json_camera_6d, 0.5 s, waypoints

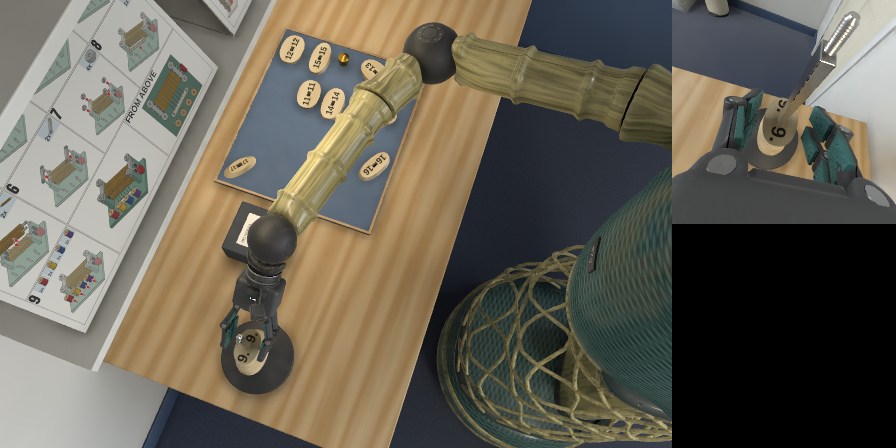R -170 224 1168, -25 85 45, -94 -33 10, 63. Base. Camera 1369, 0 -32 -95
{"arm": {"position": [-0.170, 0.224, 1.168], "rotation": [-0.240, 0.398, -0.885, -0.937, -0.333, 0.104], "gripper": 0.063}, "base": [0.000, 0.000, 0.000]}

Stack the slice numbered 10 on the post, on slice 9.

{"arm": {"position": [-0.132, 0.130, 1.178], "rotation": [-0.197, 0.409, -0.891, -0.956, -0.282, 0.081], "gripper": 0.063}, "base": [0.000, 0.000, 0.000]}
